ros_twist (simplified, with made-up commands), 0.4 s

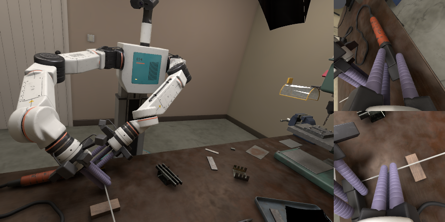R 774 -361 29, 22 64 -74, 81 29 50, 8. L 681 -395 28, 9 -78 -62, -83 28 -48, 31. Camera 1195 -441 432, -81 48 -35, 46 88 14

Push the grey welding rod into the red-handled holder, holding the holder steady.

right_twist: {linear: {x: -0.025, y: 0.000, z: -0.002}, angular: {x: -0.02, y: -0.01, z: 0.00}}
right_gripper: {position: 0.000}
left_twist: {linear: {x: 0.000, y: 0.000, z: 0.000}, angular: {x: 0.00, y: 0.00, z: 0.00}}
left_gripper: {position: 0.000}
